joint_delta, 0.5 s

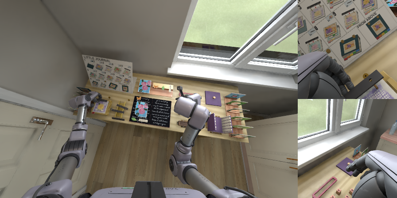R joints 4 -11 138 138 102 -118, 455 -232 1152, 42 8 -90, 18 -98 0, 96, tips 15 -12 123, 26 105 124, 5 106 125, -16 106 122, -40 102 103. L joints 16 25 65 43 -51 -30, 538 449 889, -1 -3 -100, -98 22 0, 15, tips 15 -31 124, 22 -62 125, 5 -61 125, -12 -42 56, -28 -39 51. Torso joints 715. Base. Camera 216 0 1722, 37 0 -93, 1 -100 0

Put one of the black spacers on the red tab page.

L509494472505514482485t501491497i500504499m500504498r500500501l500500501 B500500500
